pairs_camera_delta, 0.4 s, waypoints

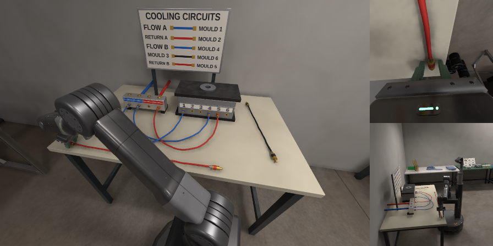R -595 104 737, -49 61 63, -19 63 -75, 36. Base. Camera 571, 0 -77 -64

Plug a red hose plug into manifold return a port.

position x=+0 y=+0 z=+0 grip=-36 | base forward=+0 left=+0 turn_left=+0.0
